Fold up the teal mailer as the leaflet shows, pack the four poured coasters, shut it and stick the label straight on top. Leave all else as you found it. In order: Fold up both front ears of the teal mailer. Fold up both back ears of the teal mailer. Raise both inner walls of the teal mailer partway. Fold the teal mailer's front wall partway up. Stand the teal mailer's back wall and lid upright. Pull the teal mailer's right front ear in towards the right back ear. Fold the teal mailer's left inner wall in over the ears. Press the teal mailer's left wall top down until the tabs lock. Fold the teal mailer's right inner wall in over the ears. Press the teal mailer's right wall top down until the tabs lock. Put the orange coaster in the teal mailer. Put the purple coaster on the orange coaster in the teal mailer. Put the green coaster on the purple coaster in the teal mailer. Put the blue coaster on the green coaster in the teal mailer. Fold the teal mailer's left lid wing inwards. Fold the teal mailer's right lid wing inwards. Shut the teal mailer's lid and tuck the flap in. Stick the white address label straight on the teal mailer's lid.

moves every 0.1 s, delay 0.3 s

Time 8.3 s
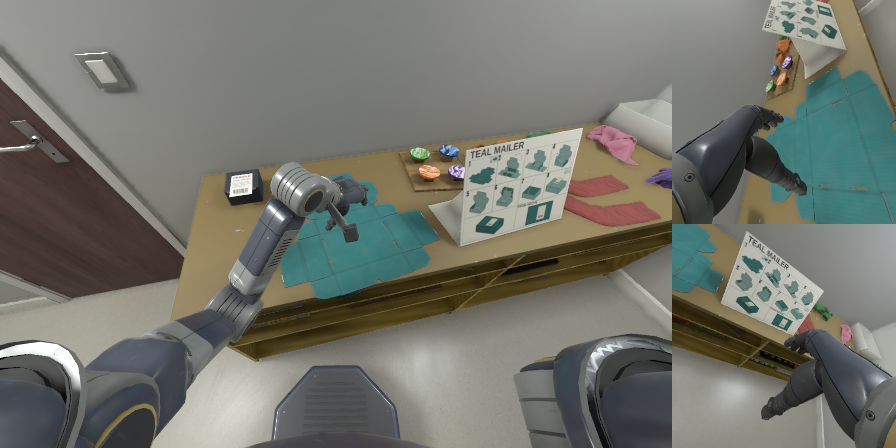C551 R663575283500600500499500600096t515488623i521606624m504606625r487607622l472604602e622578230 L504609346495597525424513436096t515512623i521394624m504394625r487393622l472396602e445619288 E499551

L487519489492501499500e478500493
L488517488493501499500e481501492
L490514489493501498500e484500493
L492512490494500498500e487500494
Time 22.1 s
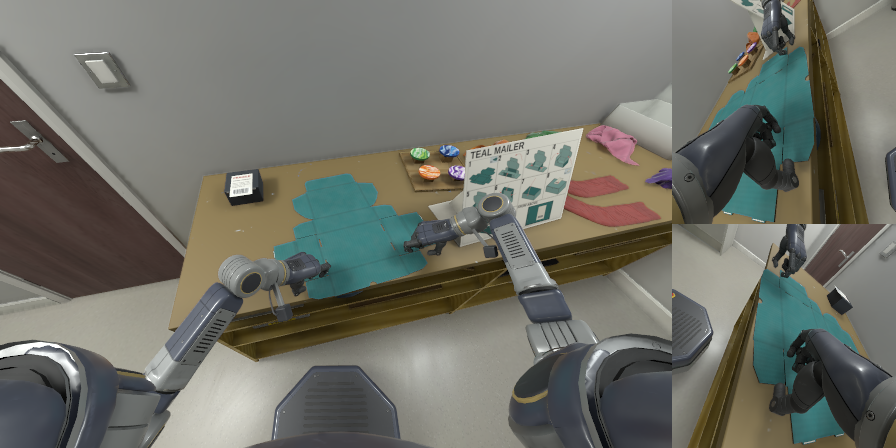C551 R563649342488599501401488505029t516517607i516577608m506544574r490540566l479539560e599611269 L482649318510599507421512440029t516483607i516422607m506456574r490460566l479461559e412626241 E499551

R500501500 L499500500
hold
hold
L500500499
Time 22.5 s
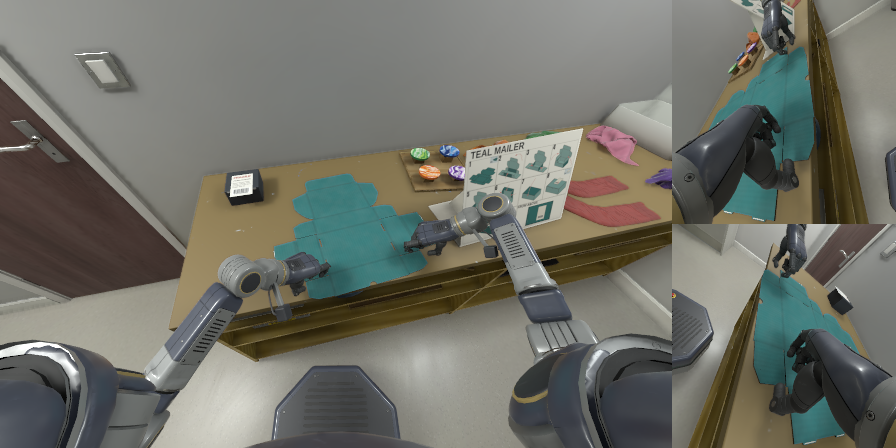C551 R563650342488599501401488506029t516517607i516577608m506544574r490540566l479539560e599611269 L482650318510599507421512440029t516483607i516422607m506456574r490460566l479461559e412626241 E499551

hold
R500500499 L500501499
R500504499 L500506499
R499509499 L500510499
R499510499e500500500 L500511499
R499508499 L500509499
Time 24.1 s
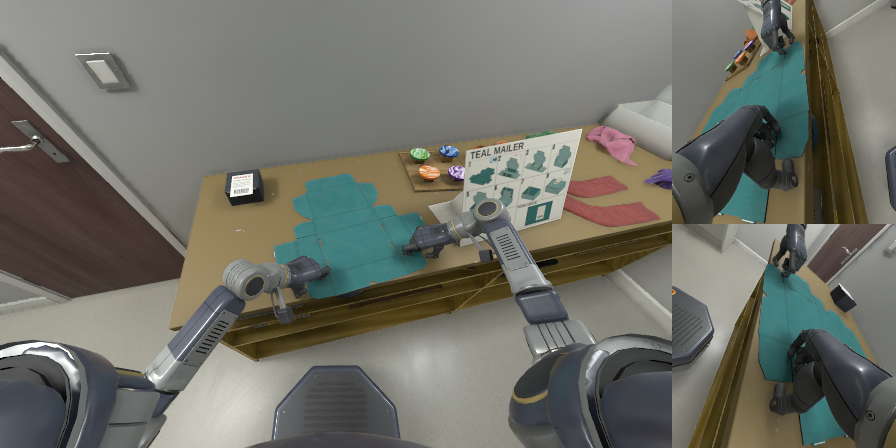C551 R563655343488599501401488506028t516517606i516577608m506544574r490540566l479539560e599611269 L482655318510599507421512441028t516482606i516422607m506456574r490460566l479461559e411625240 E499551

R494500497t501500500 L506501501
R493500497 L506501501
R494499497t502502499 L506500500
R495497498 L505498500t502497499
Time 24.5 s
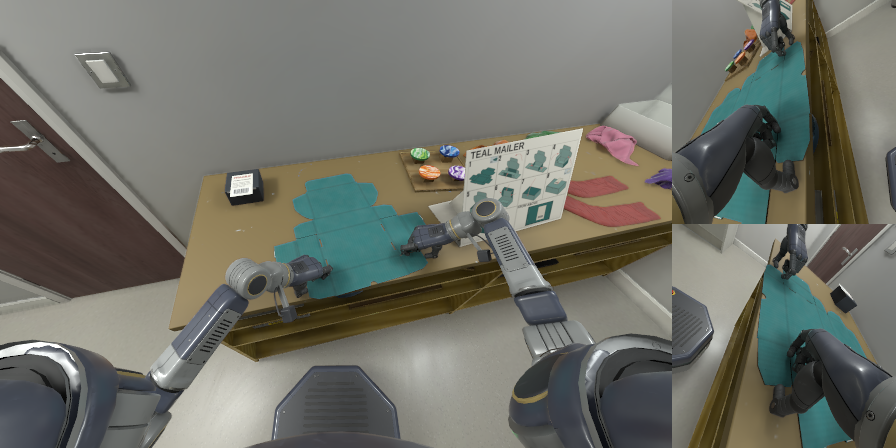C551 R562654342489599501401489506031t515515607i516577608m506544574r490540566l479539560e599612269 L483654319509599507421511440031t515485607i516422607m506456574r490460566l479461559e413626241 E499551

R495495498t503504498 L504495500
R494492497t503505498 L504493499t502495498
Rt503506497
R495497497 L505496499t502494497
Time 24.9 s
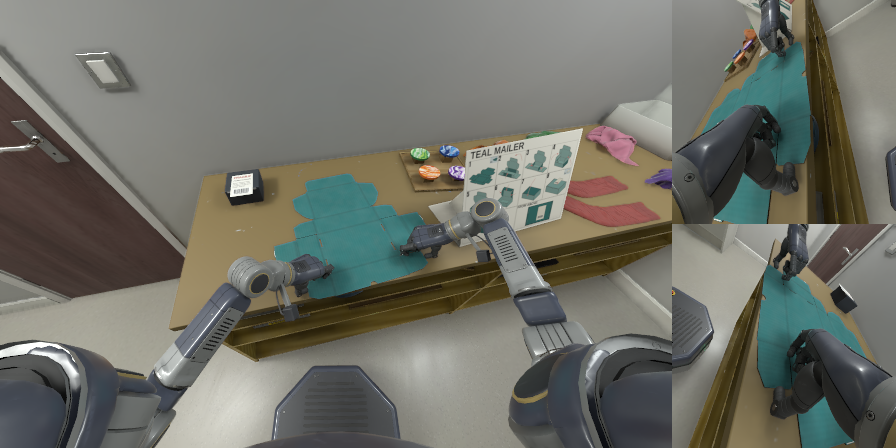C551 R561654342489599501401489506032t514513608i516577608m506544574r490540566l479539560e598612269 L484654319509599507420511441033t515487608i516422607m506456574r490460566l479461559e414627242 E499551

R495499498500500501500t504506496 Lt503493496
Rt504506496 L505498499
R493500497 Lt503492495
R490500495500501501500t503506496 L502498500501501498500
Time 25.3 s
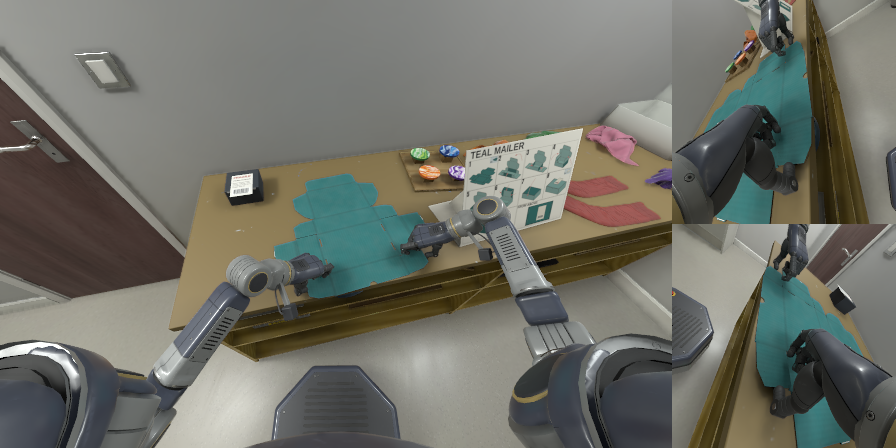C551 R561652342489599501401489505031t515514608i516577608m506544574r490540566l479539560e599612268 L484652319509599507420511441033t515487609i516422607m506456574r490460566l479461559e414627242 E499551

R486500493500502501500 L498498501501502498500t503493495
R481500489499504502500 L493499501500503499500t503494495e497499500
R476500486499505502500 L489499502500504499500
R473501484500506501500 L486499502500505498500t503495496
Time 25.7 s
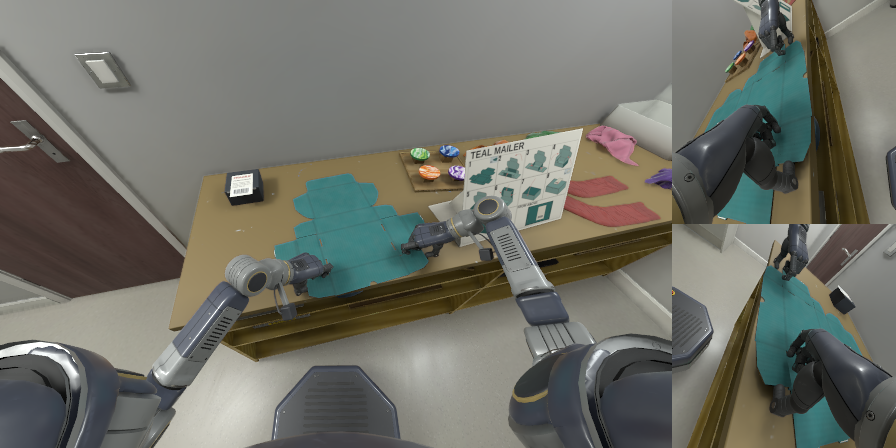C551 R561652342489599502401489506030t515515608i516577608m506544574r490540566l479539560e599612268 L483652319509599507420511441030t515485608i516422607m506456574r490460566l479461559e413626242 E499551

R471501483500506501500t504506495e490514482 L484499503500506498500
R469500483499507501500 L483499503500507499500
R468500483499507502500t504506495 L483499503500507499500
R468500483500507502500 L485499503500507498500t504497497
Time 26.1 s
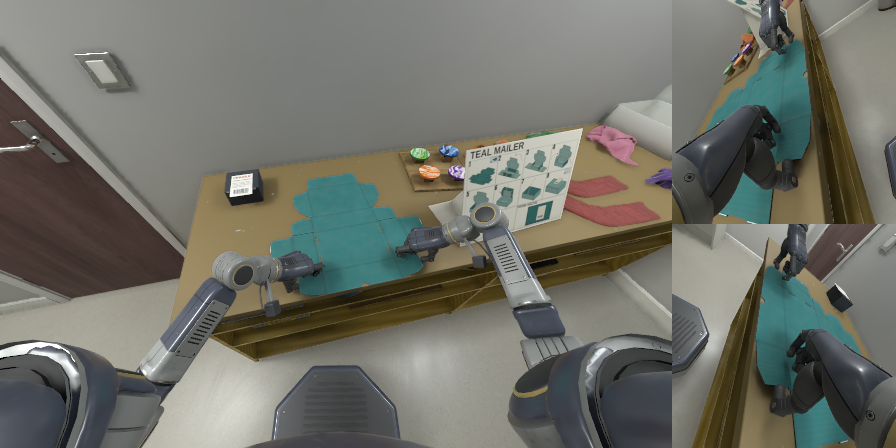C551 R556652338489599503401489513030t515515607i516577608m506544574r490540566l479539560e596616262 L476652320509599507416511446028t515482606i516422607m506456574r490460566l479461559e409624242 E499551

R469500483500507501500 L486498503500507498500
R470500484500506501500 L488498503500506498500
R472500486500505502500 L490499503500505499500
R476499489499505502500 L495499501500504499500t503497497
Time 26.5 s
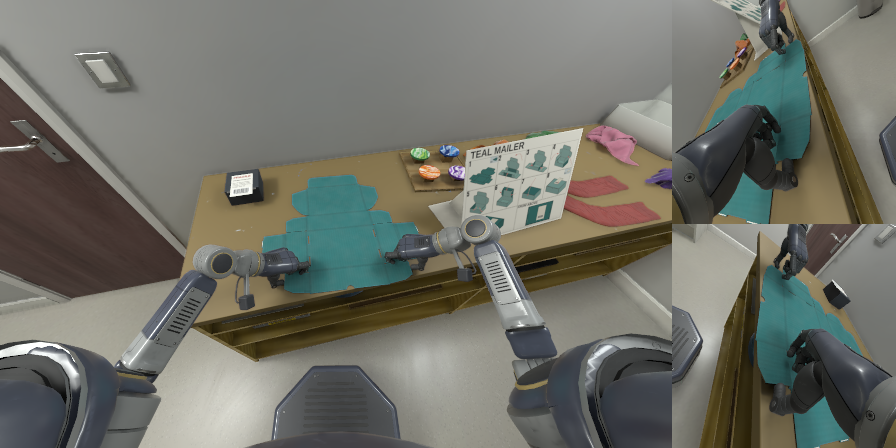C551 R547652332489599504403489523029t516517607i516577608m506544574r490540566l479539560e591621255 L465652323510599506411511456028t515482606i516422607m506456574r490460566l479461559e403620243 E499551

R480498492 L500498500500503499500
R483494494500502502500 L506493499t503498497
R486490496 L510489498
R487492497 L511491498
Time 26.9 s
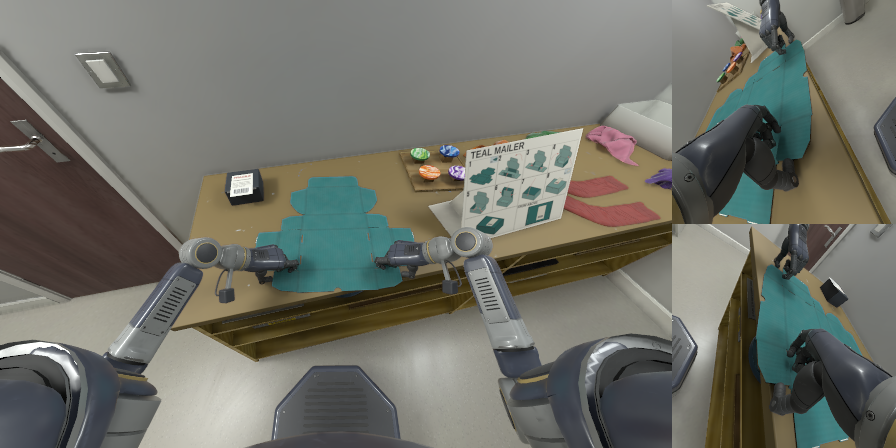C551 R540652327490599504405489530028t516517606i516577608m506544574r490540566l479539560e585626249 L457652325510599505408511463028t516483606i516422607m506456574r490460566l479461559e399617245 E499551

R488497497t504504497 L510497498499500498500
Rt504503497 L509500497
hold
R489501497499500501500 L510500497500500499500
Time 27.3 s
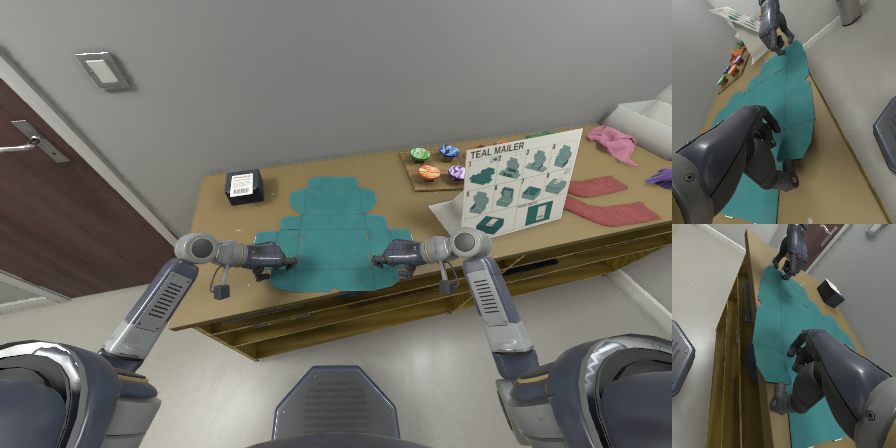C551 R538648327490599505406489532028t516518606i516577608m506544574r490540566l479539560e585626249 L457649325510599505407511464029t516483606i516422607m506456574r490460566l479461559e398616247 E499551

R486495498498500497500t504502497 L514494499498500503500
R482489499497499492500 L520488500496500507500
R478488500496500491500e514487529 L524487500496500509500
R476490499496500491500t504501498 L526489499496500509500
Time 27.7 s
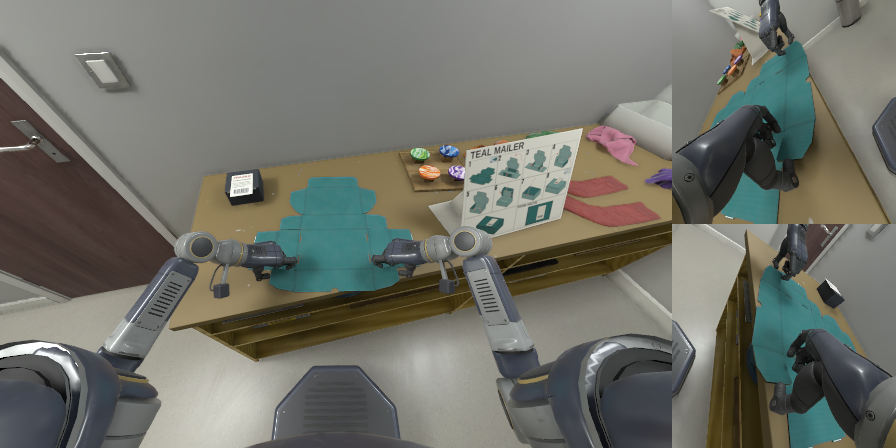C551 R538647327491599504406490532028t516518606i516577608m506544574r490540566l479539560e586625252 L457648325509599504407510464029t516483606i516422607m506456574r490460566l479461559e397615249 E499551

R475493498498500496500 L528491499
R475495498500501502500t502500498 L528494499500499498500t502498498
R475497498503501509500t502499499 L527498498503499491500
R476499498504500513500t501497500 L525500498505500486500t501502499
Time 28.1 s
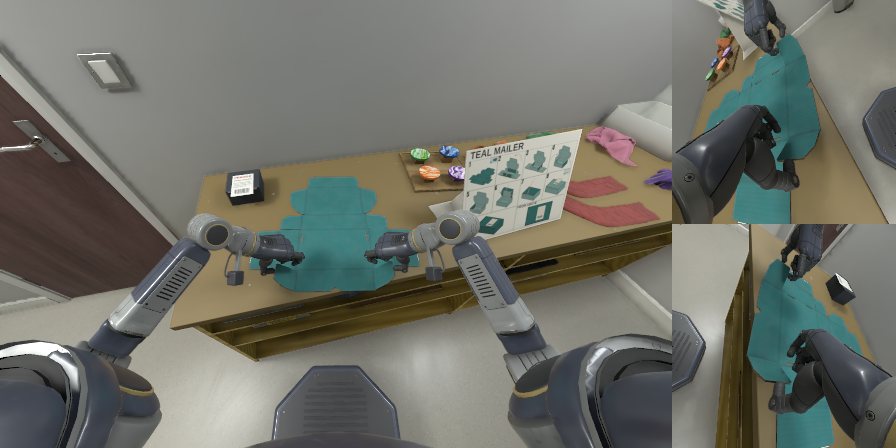C551 R533641328504600499405504531027t517519606i516577608m506544574r490540566l479539560e592620263 L462642326496600499407496464029t517483606i516422607m506456574r490460566l479461559e395611262 E499551

R478502498505500516500t501495501 L522503499506500485500t500505500
R481503498506501517500t500495500 L520503500507499484500t499505500e515519473
R485504499506502515500t499495500 L516504500506499485500t499505500
R488508502505502514500t498496499 L512507502506498486500t499504500
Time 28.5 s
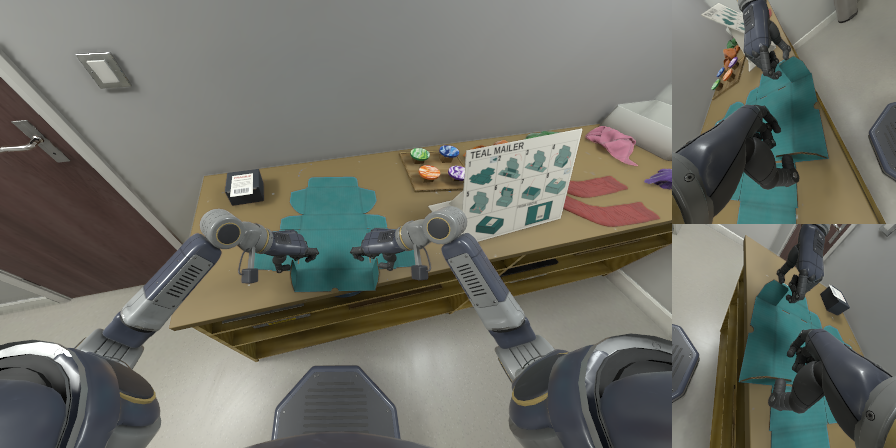C551 R521638326492600502405492531026t519520605i516577608m506544574r490540566l479539560e586624260 L474638325508600503407509464025t519479605i516422607m506456574r490460566l479461559e400616260 E499551

R491512502505501513500t498497499 L509511502506498487500t499504500
R493513500505500513500t498498499 L507512501505499487500t498503499
R495512499505500512500t498498499 L506512499505500488500
R496511499504500511500 L505511499505500489500
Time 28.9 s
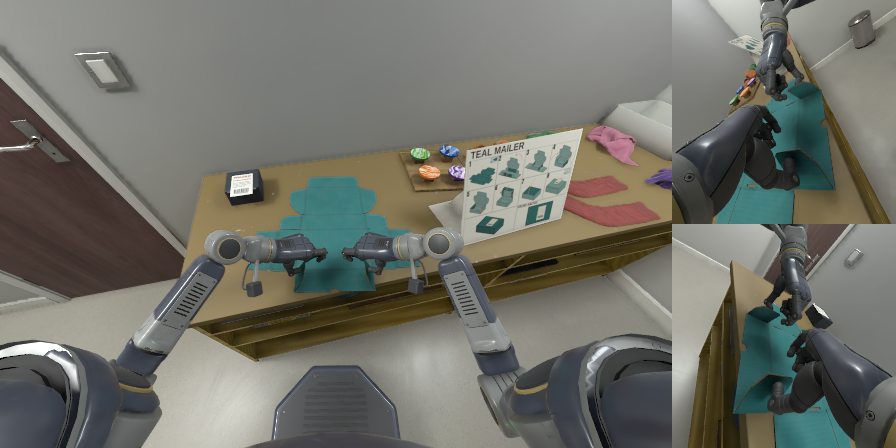C551 R514641327470595511411468532029t518516607i516577608m506544574r490540566l479539560e575630248 L482641327529595512412532464029t518483607i516422607m506456574r490460566l479461559e408623248 E499551

R496509498503500508500 L504509499503500492500
R497508499502500505500 L503507499502500495500
R498504499 L502504499
R500500499499500499500e506500501 L501500499500500500500
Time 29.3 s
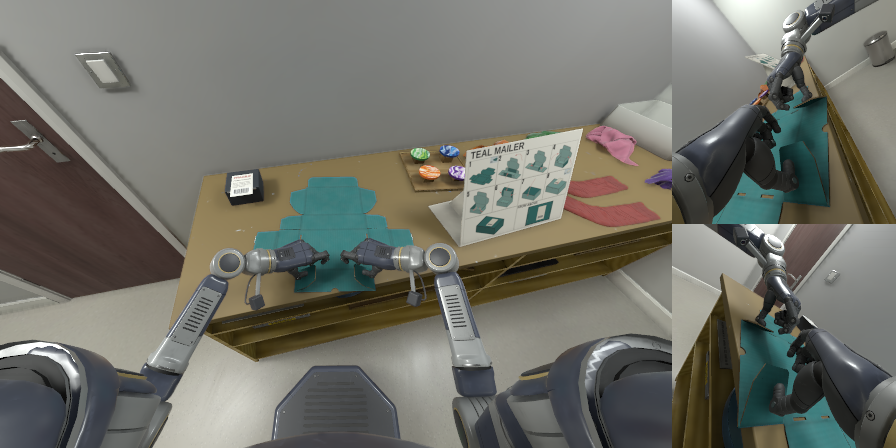C551 R511645327455588516417453529030t516516607i516577608m506544574r490540566l479539560e564633242 L484645327544588518419547466030t516484607i516422607m506456574r490460566l479461559e414627241 E499551

R502492499497500494500e530497508 L499492499497501506500
R505485499496500488500e547492518 L495484499495501512500t500501499
R512480500495500484500 L489480499494500516500
R519478501494500483500t500499499 L481479500494500517500
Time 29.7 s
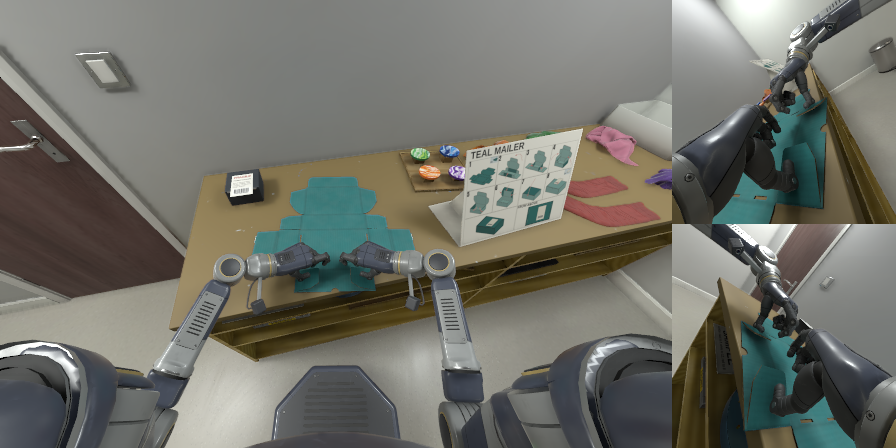C551 R510647327452586517419449529030t515516607i516577608m506544574r490540566l479539560e559634240 L485647327547586520421551467030t516484607i516422607m506456574r490460566l479461559e416628239 E499551

R523478501494500484500t501500500 L476479500494500516500t500500499
R525480503495500486500 L474481503494499514500t500499500
R523488519497501491500 L477488518496499509500
R518495537t500501500 L481495535e489479533
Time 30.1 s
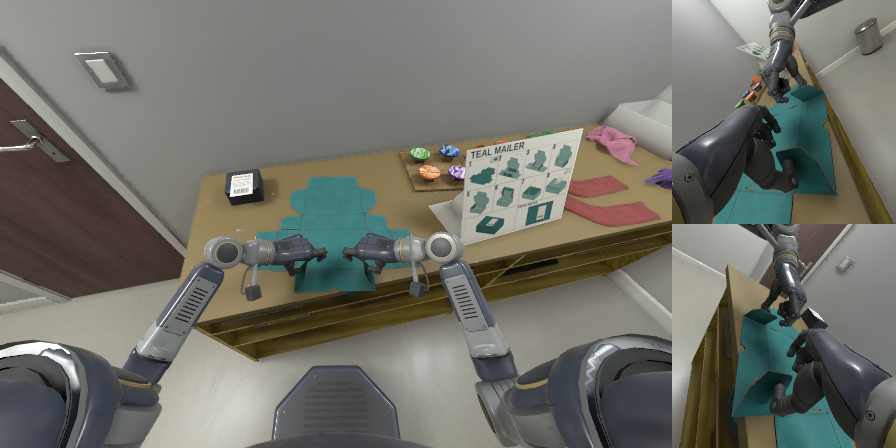C551 R517638327475596509409474532030t515516607i516577608m506544574r490540566l479539560e584626255 L478638327525596510411527464030t516484607i516422607m506456574r490460566l479461559e402619253 E499551

R515498546 L483499545499500501500
R515498547500500499500 L483499547500500501500
R515498545 L483499545
R515498545501501499500e503477533 L483498544501499501500
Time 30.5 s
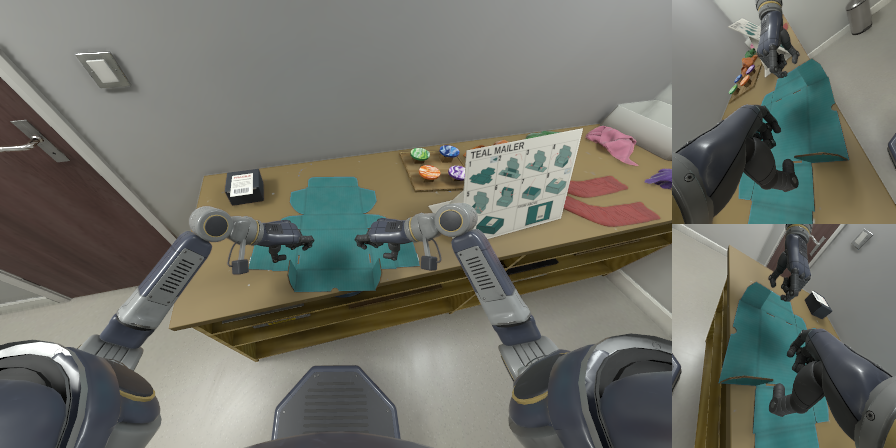C551 R526634336486599505407485534030t516516607i516577608m506544574r490540566l479539560e591619266 L469634335514599506409515462029t516483607i516422607m506456574r490460566l479461559e397612264 E499551

R515498545e500475533 L483498544500499501500
R515499544500501499500 L484500544500499501500
R513506540 L485507540
R511514534 L487514533
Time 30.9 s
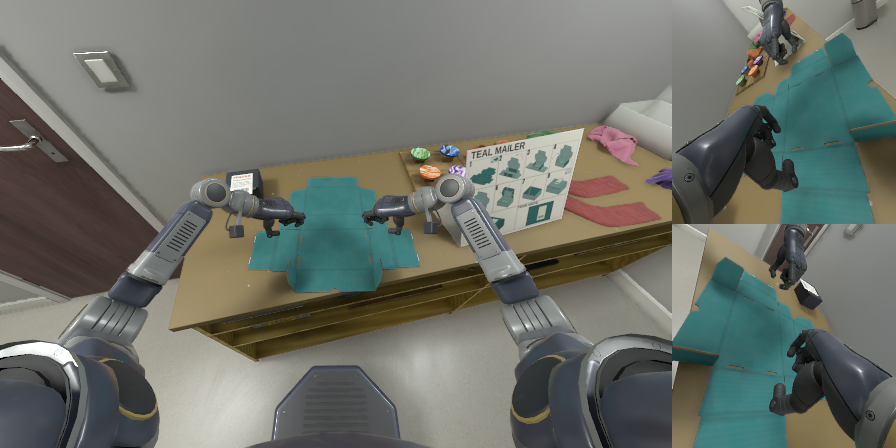C551 R532633356487599505407486534029t516517607i516577608m506544574r490540566l479539560e593609281 L462634355513599505409514462029t516483607i516422607m506456574r490460566l479461559e398604277 E499551

R508523521 L491523521501499501500e511496514
R504530509 L496530509
R501533502 L499533501
R500531499 L500531498
